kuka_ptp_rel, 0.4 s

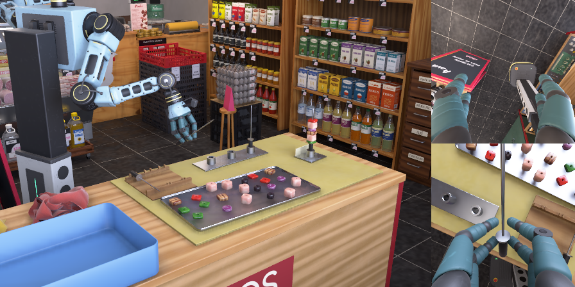R joints -37 -4 69 127 22 -86 121, 79 -584 139, 2 -39 -92, -100 -5 0, 12, tips 19 -14 131, 19 14 131, -19 15 132, -19 -16 132. L joints 123 75 -111 111 102 -98 125, 419 342 382, 0 0 -100, 0 -100 0, 112, tips 19 66 131, 19 -66 131, -19 -66 131, -19 66 131. Torso joints 902. Base. Camera -1354 -1589 751, 80 49 -34, 53 -85 0

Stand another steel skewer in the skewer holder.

R: PTP_REL {A1 -0.06, A2 -2.41, A3 -6.26, A4 1.47, A5 -7.94, A6 16.17, A7 -2.84}
R: GRIP(12.2)
R: SET_middle({middle_x 0.0, middle_y -1.9, middle_z -1.1})
R: SET_ring({ring_x 0.0, ring_y 1.3, ring_z -1.2})
